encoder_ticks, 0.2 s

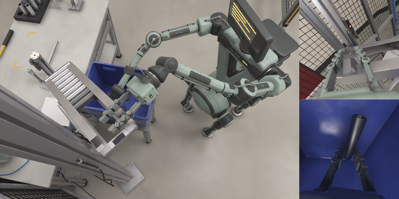R joints 87 26 -124 48 -87 48 -105, 780 -315 632, 34 -15 -93, 70 70 14, 29. L joints 125 -3 -82 32 -137 64 27, 826 52 1398, 97 20 -13, 14 -92 -37, 39. Torso joints 282. Camera 818 284 2049, -18 -32 -93, -82 56 -3
3033,2339,640,2590,1063,2590,852,29,3470,2016,1121,2409,493,2779,2355,39,282

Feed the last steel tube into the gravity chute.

3088,2365,646,2642,1063,2629,859,0,3479,2069,1105,2540,446,2773,2431,39,282
